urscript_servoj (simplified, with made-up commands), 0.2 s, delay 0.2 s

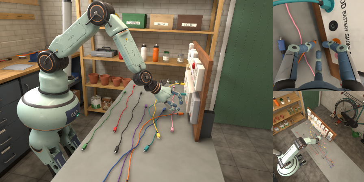R joints 3 38 106 -46 -27 87, 655 52 58, 73 29 -62, 61 -69 39, 25, tips 0 -20 147, 18 11 147, -18 10 147. Torso joints 291. Base. Camera 621 -855 477, -19 91 -36, 98 22 3
servoj([0.0443, 0.6639, 1.8450, -0.8034, -0.4725, 1.5261])
rq_move(210)
set_thumb([0.000, -0.020, 0.147])
set_index([0.018, 0.011, 0.147])
set_middle([-0.018, 0.010, 0.147])
set_torso([0.291])
set_base([0.000, 0.000, 0.0000])

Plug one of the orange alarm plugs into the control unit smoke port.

servoj([0.0159, 0.7533, 1.7792, -0.6634, -0.4629, 1.4357])
rq_move(209)
set_index([0.019, 0.010, 0.147])
